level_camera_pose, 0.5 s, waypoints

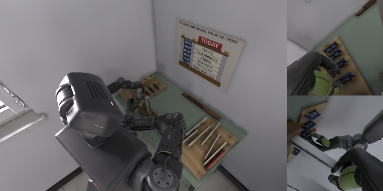R -113 762 661, 74 4 67, -67 0 74, 0, tips 15 37 124, 16 56 126, 6 44 74, -10 40 66, -22 39 60. L -129 886 841, 7 100 5, -80 9 -60, 13, tips 15 -33 124, 24 -61 126, 6 -61 126, -10 -40 66, -21 -39 60. Base. Camera 939, -9 73 67, 99 12 0
R472691415574504567433500574000t500500500i500500500m500500500r500500500l500500500 L468722460507600505420509440013t500500500i500500500m500500500r500500500l500500500 B500500500

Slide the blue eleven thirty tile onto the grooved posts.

R472691415574504567433500574001r500499500 L468726460507600505420509440006t500495500i500506500m500506500l501500500
